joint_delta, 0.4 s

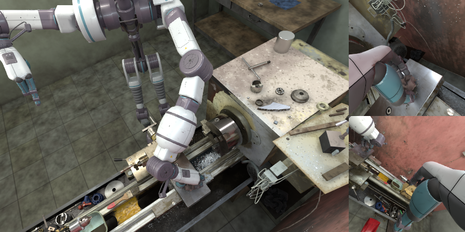R joints 19 100 21 127 -85 73 -161, 501 -398 768, 6 -14 -99, 94 34 2, 76, tips 21 -8 154, 21 123 155, 9 54 93. L joints 100 8 -119 53 78 -89 132, 861 122 320, -1 0 -100, -11 -99 0, 47, tips 21 -23 153, 30 -90 154, 6 -91 155. Torso joints 544. Camera 1152 65 1342, -57 6 -82, 21 98 -8

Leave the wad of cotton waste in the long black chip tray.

R499501500499500499500501t500500500i500500500m500500500 L493501507497490500501485t500494500i500503500m500503499
